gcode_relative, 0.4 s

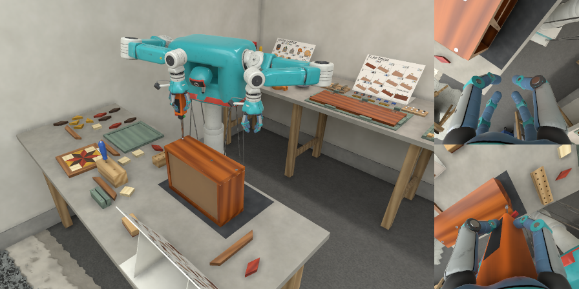R 386 71 400, 0 0 -100, -100 2 0, 35, tips 0 -23 122, 24 0 122, 0 25 123, -24 0 122. L 331 391 354, 0 1 -100, -41 -91 -1, 30, tips 0 22 123, 22 0 123, 0 -22 123, -22 0 123. Base. Camera 1364 845 967, -73 -44 -52, -51 86 -2

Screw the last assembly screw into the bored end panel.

T1 G91 G1 X0.0 Y0.1 Z-2.5 A0.0 B0.0 C0.0 S19.9
